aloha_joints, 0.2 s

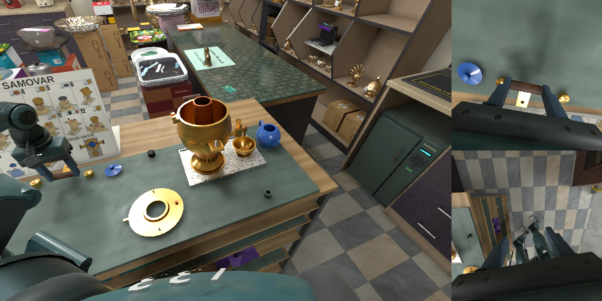R joints 135 70 -113 124 114 -98 88, 335 -288 312, -1 0 -100, -57 -82 0, 72. L joints 84 100 -106 85 92 -68 -154, 275 634 63, 0 1 -100, -65 76 1, 59. Torso joints 482. Base. Head 23 44. Camera 104 33 544, 66 28 -70, 39 -92 0
[1.461, 1.746, -1.859, 1.488, 1.612, -1.179, -2.696, 0.54, 2.357, 1.217, -1.973, 2.166, 1.981, -1.714, 1.527, 0.65, 0.482, 0.000, 0.000, 0.000, 0.406, 0.769]

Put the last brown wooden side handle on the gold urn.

[1.458, 1.762, -1.785, 1.663, 1.550, -1.250, -2.521, 0.45, 2.358, 1.217, -1.973, 2.167, 1.981, -1.714, 1.527, 0.65, 0.482, 0.000, 0.000, 0.000, 0.406, 0.768]
